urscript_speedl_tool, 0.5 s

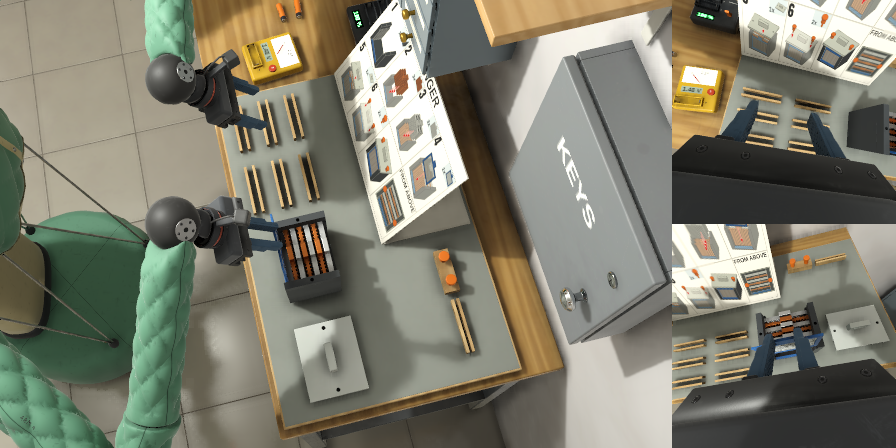R -157 1274 434, 69 71 13, 23 -5 -97, 27. L -202 1308 715, 61 78 15, 23 0 -97, 69. Camera 1499, -3 94 34, 100 3 0

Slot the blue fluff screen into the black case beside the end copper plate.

speedl(in_tool([-0.087, 0.004, 0.089, 0.05, 0.00, 0.04]), a=5) # right
rq_move(209) # right
speedl(in_tool([0.000, -0.002, 0.001, 0.00, 0.00, 0.00]), a=5) # left
rq_move(95) # left
